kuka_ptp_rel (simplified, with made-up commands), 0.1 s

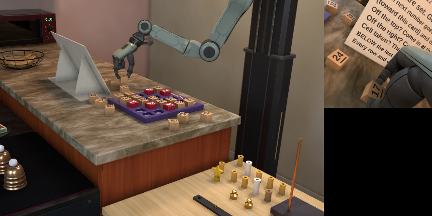R joints 47 19 93 20 -81 -32, 548 -369 59, 0 0 -100, 98 -21 0, 17, tips 19 31 149, 20 82 150, 8 52 80, -13 49 71. Torso joints 805. Base. Camera 1623 1278 585, -59 -73 -33, -78 62 4

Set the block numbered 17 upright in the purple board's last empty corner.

PTP_REL {A1 -0.23, A2 -0.07, A3 0.42, A4 -0.14, A5 -0.26, A6 0.32}
GRIP(2.1)
